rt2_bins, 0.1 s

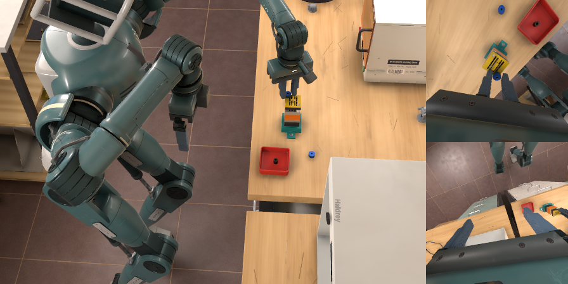R 320 -206 372, 0 0 -100, 0 100 0, 110. L 496 139 123, 0 0 -100, -88 -48 0, 21. Base. Camera 586 -1044 1448, -15 59 -79, 98 20 -4

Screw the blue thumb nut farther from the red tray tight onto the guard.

0 128 128 128 128 128 128 0 128 128 128 128 128 128 182 128 128 128
